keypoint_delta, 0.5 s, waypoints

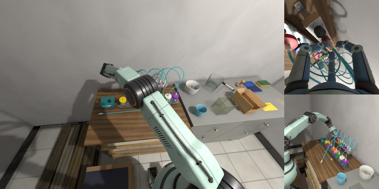R -87 559 608, 50 76 42, 57 -65 49, 29, tips 0 -21 147, 20 12 147, -20 12 147. Base. Head -6 50. Camera 1552, 0 77 64, 100 0 0

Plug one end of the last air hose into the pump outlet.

R493491494503498503498504499t500500500i499499500m501499500 B500500500
